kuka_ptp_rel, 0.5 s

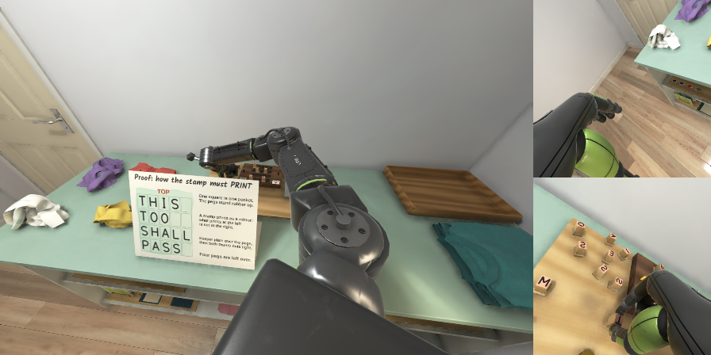R joints 82 57 -104 70 55 -74 105, 537 -527 63, 0 1 -100, 19 -98 -1, 3, tips 15 34 124, 16 60 125, 7 44 70, -9 40 62, -20 39 56. L joints 90 52 -56 101 69 -97 41, 525 268 374, 0 0 -100, -100 0 0, 96, tips 15 12 123, 21 -106 124, 4 -106 125, -13 -107 122, -28 -104 102. Torso joints 458. Base. Head -60 40. Camera 66 -74 616, 38 -66 -65, -87 -50 0

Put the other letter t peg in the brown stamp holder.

R: PTP_REL {A1 3.41, A2 10.79, A3 0.95, A4 2.72, A5 0.03, A6 4.87, A7 -13.55}
R: GRIP(0.0)
R: SET_middle({middle_x 0.1, middle_y 0.2, middle_z -4.4})
R: SET_ring({ring_x -0.9, ring_y -0.1, ring_z -2.6})
R: SET_little({little_x -1.0, little_y 1.1, little_z -2.6})
L: PTP_REL {A1 -0.53, A2 0.22, A3 -0.11, A4 0.29, A5 -0.21, A6 0.47, A7 0.12}
SET_torso({t1 3.9})
